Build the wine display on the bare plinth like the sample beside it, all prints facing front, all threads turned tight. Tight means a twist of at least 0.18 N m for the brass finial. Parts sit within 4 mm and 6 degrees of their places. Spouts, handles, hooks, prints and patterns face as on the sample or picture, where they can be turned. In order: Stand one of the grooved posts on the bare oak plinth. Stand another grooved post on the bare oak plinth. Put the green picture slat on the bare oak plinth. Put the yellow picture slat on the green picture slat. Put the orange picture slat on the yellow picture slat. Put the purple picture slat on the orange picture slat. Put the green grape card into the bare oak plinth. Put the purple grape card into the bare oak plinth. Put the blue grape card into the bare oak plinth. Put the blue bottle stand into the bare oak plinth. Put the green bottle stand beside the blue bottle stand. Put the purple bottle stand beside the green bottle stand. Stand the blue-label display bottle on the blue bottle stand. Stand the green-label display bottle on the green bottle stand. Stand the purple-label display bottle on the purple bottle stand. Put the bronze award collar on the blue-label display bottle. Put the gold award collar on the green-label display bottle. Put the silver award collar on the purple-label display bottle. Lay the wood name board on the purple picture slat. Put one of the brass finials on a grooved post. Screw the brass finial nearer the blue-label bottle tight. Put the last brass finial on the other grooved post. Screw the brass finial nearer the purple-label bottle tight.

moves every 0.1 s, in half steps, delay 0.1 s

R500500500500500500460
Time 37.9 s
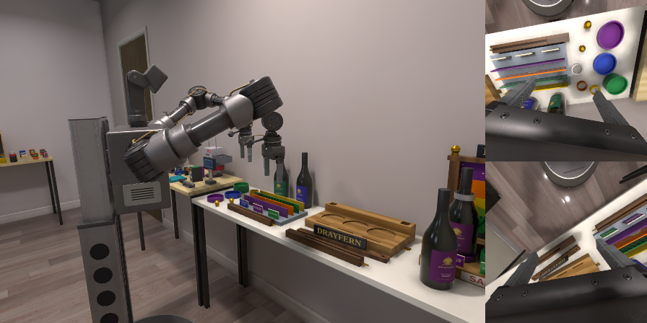C511 R527571522500600500470500595110e514496463 L502573632500600500470500595110e443490647

R500500500500500500460
R500500500500500500460
R500500500500500500460
R500500500500500500460
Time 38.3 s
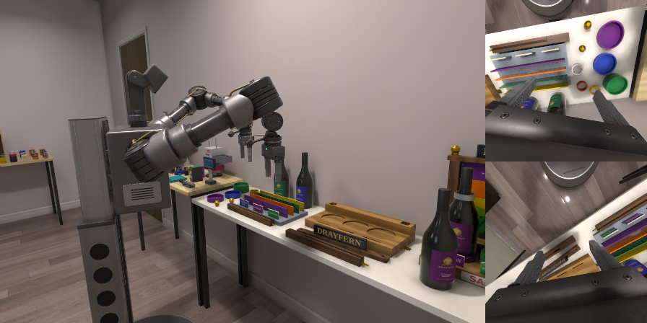C511 R527571522500600500470500595071e514496463 L502573632500600500470500595110e443490647

R500498500500500500465
hold
hold
R499500499
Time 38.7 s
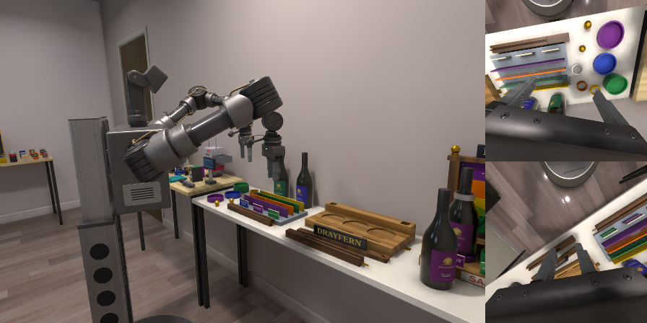C511 R527571522500600500470500595036e514496463 L502573632500600500470500595110e443490647

hold
hold
R500500500
B505500494
B518500479
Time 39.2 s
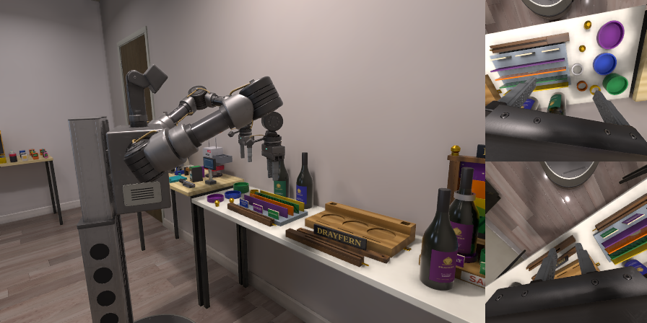C511 R527571522500600500470500595036e514496463 L503573632500600500470500595110e444490647

L504500498 B533499461
R511506497 B544498449
L515506495 B544498450
B536499460
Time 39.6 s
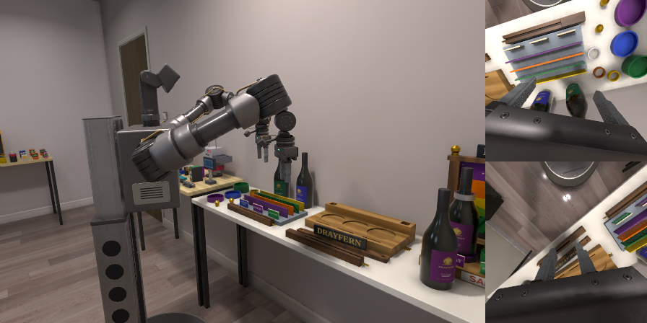C511 R543572508499600500483500599036e522496451 L534573620500600500483500599110e477490642

L492496500 B518500479
B507500499
R476490505 B506500520
L480492503 B513500538
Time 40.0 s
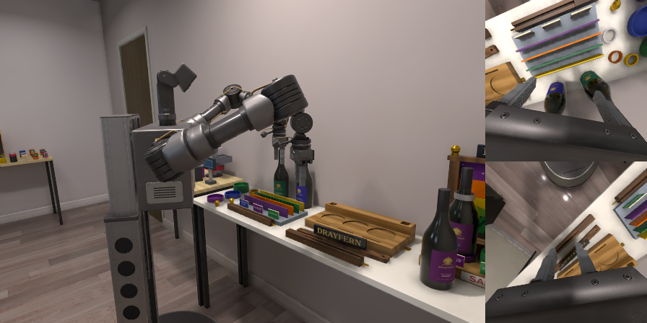C511 R547570508500600500483500599036e526496449 L538572620500600500483500599110e483489643

R500500506 L499500504 B519501553
R521514506 B524501562
R520512508 L516514507 B527501567
L497500503 B528501569
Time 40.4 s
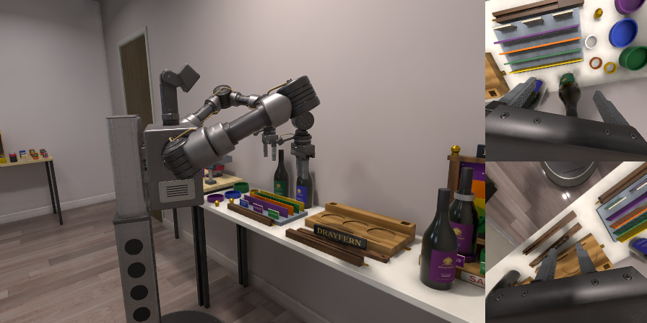C511 R560572532499600500468500595036e546497473 L532574641499600500468500595110e472490655

B524501565
B520501557
B516501542
R504502496 L506500497 B510500525
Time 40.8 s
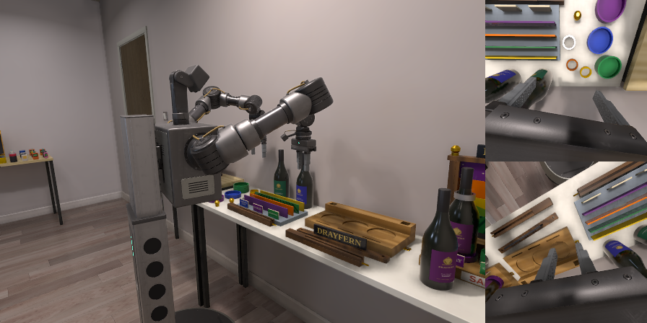C511 R564571560500600500452500588036e561496498 L517573663500600500452500588110e457490665

hold
R497498492 L501496493
hold
hold
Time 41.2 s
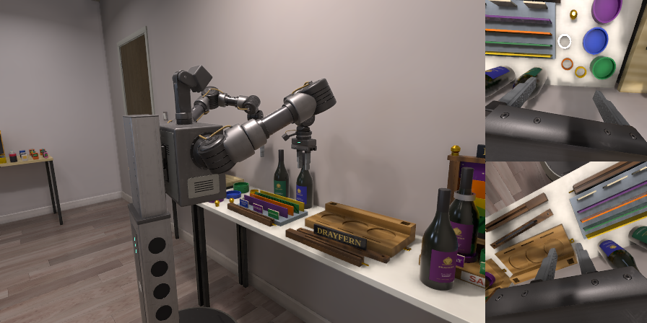C511 R563571560500600500451500587036e563496500 L517572662500600500451500587110e457490665

hold
hold
hold
hold
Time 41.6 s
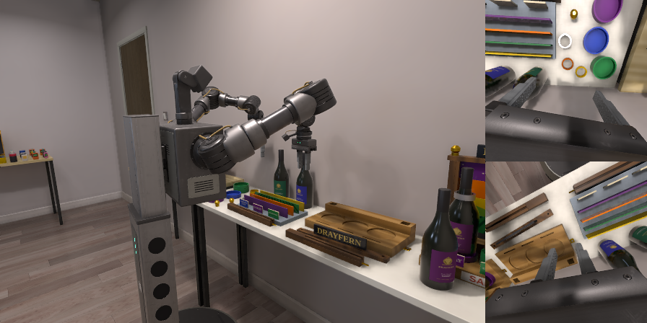C511 R564571560500600500451500587036e563497500 L518573663500600500451500587110e457490665

R492504503501494499500
R483512509504486496500e496492502
R474520516504476493500e492486503
R465524519507468490500e487482507
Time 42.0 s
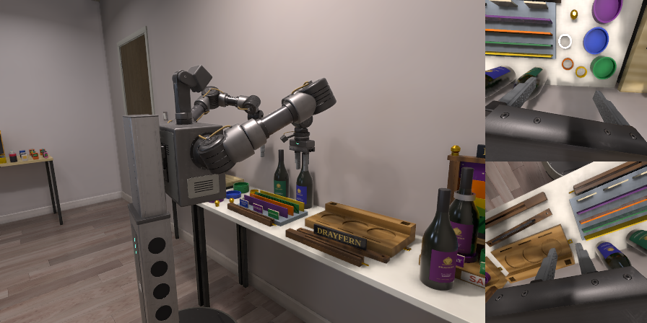C511 R560574562503600502441500581036e562495500 L518573663500600500451500587110e457490665

R460528520508464491500e489486509
R460528520508464491500e495494509
R461528521510464493500e500506511
R460528522510464493500
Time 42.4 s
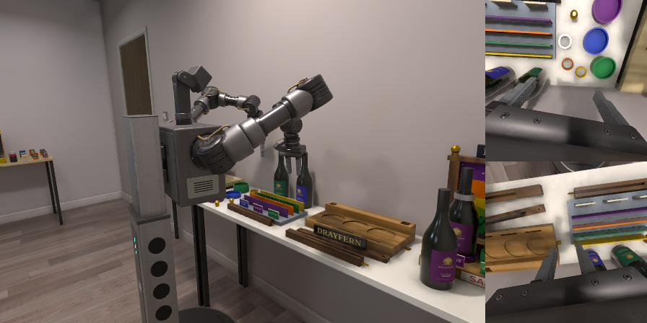C511 R552580566508599509424500565036e560494502 L518573663500600500451500587110e457490665

R460528522511464494500
R460528522511464494500
R458528521511464494500
R457528522511464494500e510530515
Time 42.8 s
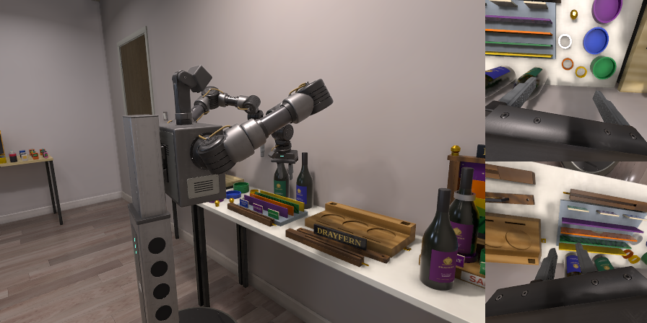C511 R544585571509598519410500543036e562498505 L518573663500600500451500587110e457490665

R457528522513464495500
R458528524514464497500
R457528522513466498500
R455528521513464498500
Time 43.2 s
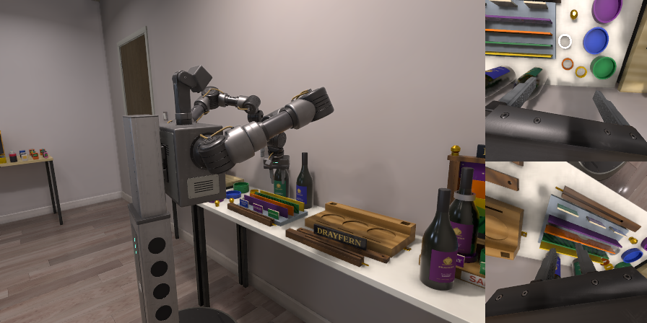C511 R535591576506595529402500519036e564505508 L518573663500600500451500587110e457490665

R457526522513464498500
R457528522511464500500
R457528522513466501500
R455528521513466501500
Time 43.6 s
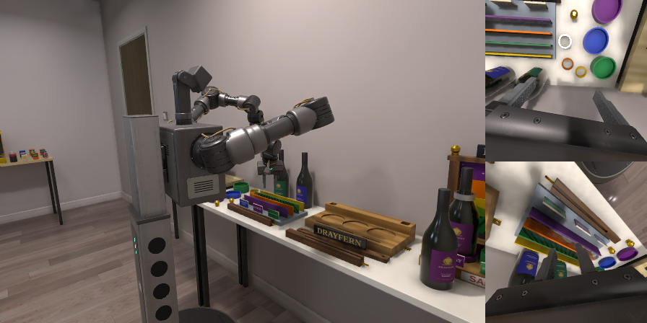C511 R526597581497592538400500493036e566513511 L518573663500600500451500587110e457490665

R454528520514464502500e509540505
R452526521513464504500e510542504
R454526520513464504500
R454526520511464505500
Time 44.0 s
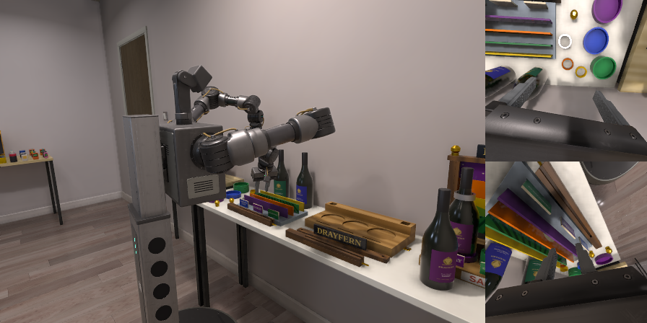C511 R516603585485588544405500468036e568522512 L518573663500600500451500587110e457490665

R454528520511464505500
R454528520511464505500
R455528518510466507500
R461530515510470507500
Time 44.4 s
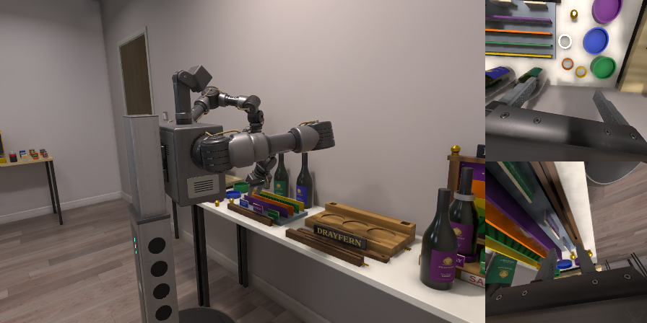C511 R507609589470584545417500445036e568534514 L518573663500600500451500587110e457490665

R473536508507480504500
R486538503503490503500
R496524502
hold
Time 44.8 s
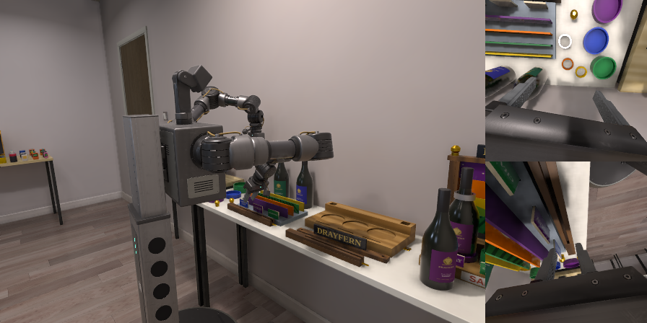C511 R503616591463582544423500437036e568542515 L518573663500600500451500587110e457490665

hold
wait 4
R499514499
R497526497
R497536497499500499500
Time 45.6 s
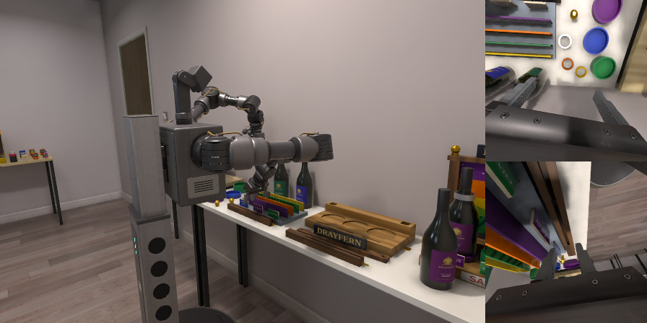C511 R503618590463582544423500437036e568544515 L518573663500600500451500587110e457490665

R500538500e497520506
R500538500
R500536500
R500528500
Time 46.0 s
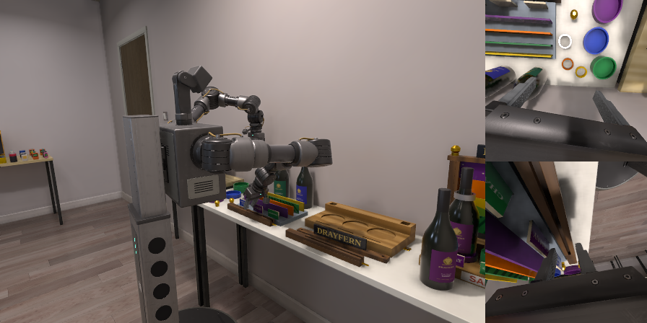C511 R503626590464582544423500437036e567549516 L518573663500600500451500587110e457490665

R500520500
R494510495
R490502490
R484500488
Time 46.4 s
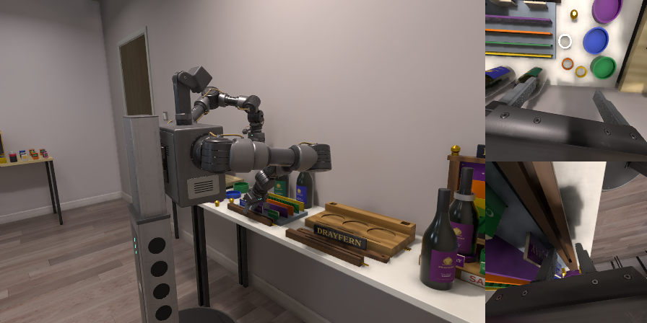C511 R502629589464582544423500437036e567552515 L518573663500600500451500587110e457490665

R486500489
R491500492
R497502497
R503508503
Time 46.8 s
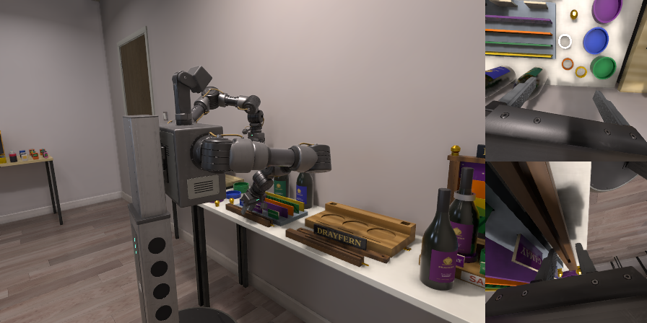C511 R500629588464582544423500437036e567553515 L518573663500600500451500587110e457490665

R504516504
R503522503
R503522500
hold
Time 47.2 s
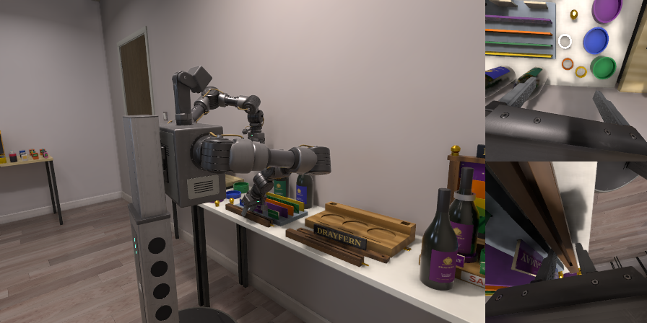C511 R500632589464582544423500437036e567556515 L518573663500600500451500587110e457490665

R500504500
hold
hold
hold
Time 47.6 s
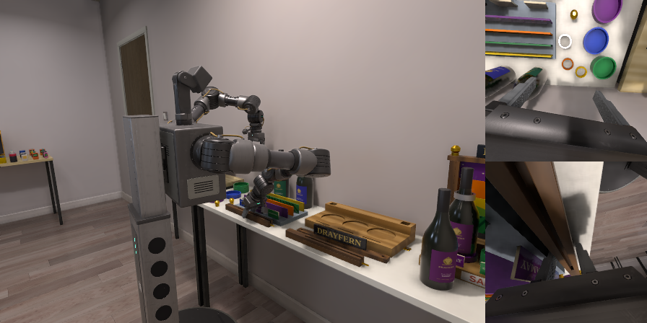C511 R501634589464582544423500437036e566556515 L518573663500600500451500587110e457490665

R500498500500500500464
hold
hold
hold
R500496500
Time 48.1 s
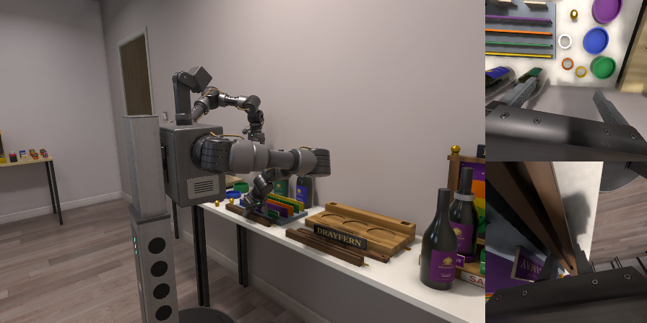C511 R501633589464582544423500437028e566556515 L518573663500600500451500587110e457490665

R501474499
R501448499500498500500
R508436497497490497500e507434504
R515440495494482495500e502420513
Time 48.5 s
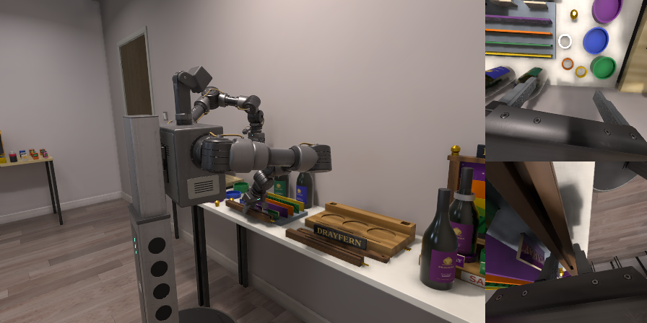C511 R502623588463583541425500433028e567548515 L518573663500600500451500587110e457490665

R525452494491474492500e500424514
R531466491488468489500
R534472491490464488500
R535476489490464488500
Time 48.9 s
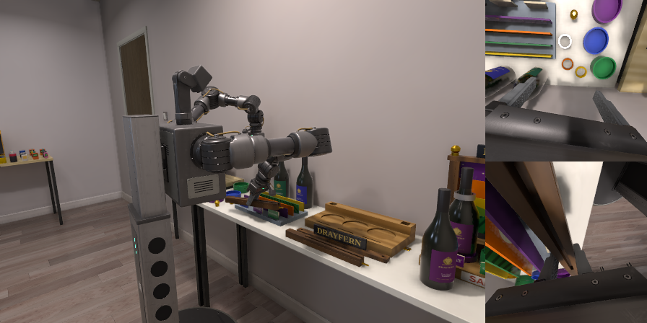C511 R507617586462588528440500420028e567534519 L518573663500600500451500587110e457490665

R537474491491466486500
R537472493490466485500
R537472493491464483500
R537474491493464485500
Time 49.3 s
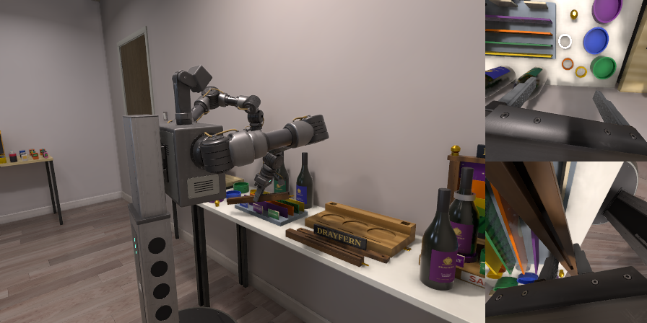C511 R516611584467594511466499406028e563523523 L518573663500600500451500587110e457490665

R537474491495466485500
R538474492497466483500
R539474493497464483500
R539474493497464483500
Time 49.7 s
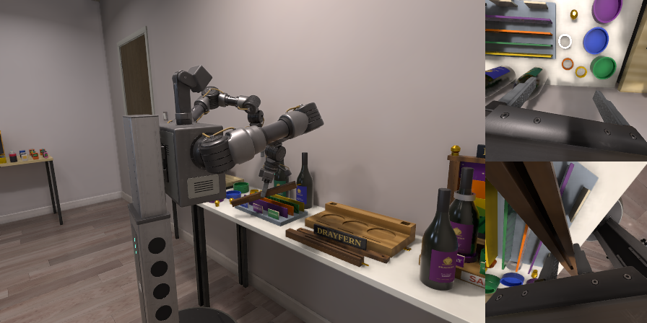C511 R524606583476597501490499400028e559513527 L518573663500600500451500587110e457490665

R538472495498464482500e471446516
R538472495500466483500
R538472495501466484500
R538472495502466483500
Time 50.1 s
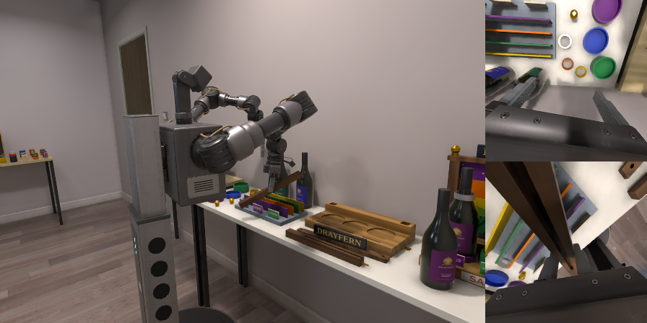C511 R532600582489599496516498401028e553503529 L518573663500600500451500587110e457490665

R540472496502466483500
R538472498502464483500
R538472498505464483500
R537472496505464483500
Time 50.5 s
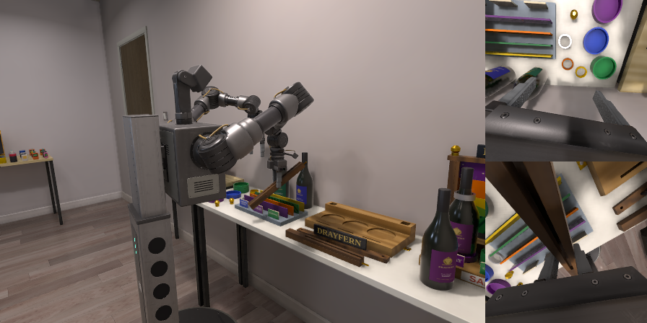C511 R539595581500600497538497407028e550496528 L518573663500600500451500587110e457490665

R538470498507466484500
R540470499508464486500
R538472498510464487500e496468472
R537472499511466486500
